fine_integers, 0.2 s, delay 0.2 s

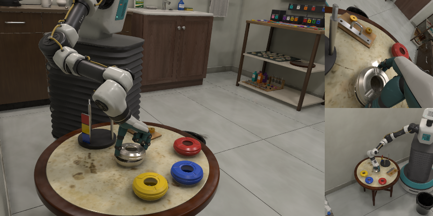R 430 -516 549, -3 -7 -100, 50 86 -8, 91, tips 15 -6 125, 24 100 125, 6 100 125, -10 42 56, -21 41 51. Base. Camera 769 -1250 1030, -29 88 -38, 94 34 6
43007,-51573,54859,-8053,-30241,1209,9093,1531,-578,12451,2380,10017,12544,604,10012,12538,-1036,4191,5648,-2148,4096,5103,0,0,0

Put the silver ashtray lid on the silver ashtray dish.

42639,-52242,54434,-8106,-30397,244,7610,1620,1745,12672,2291,8862,12767,611,8902,12555,-1013,4173,5654,-2100,4097,5092,-4,3,-5
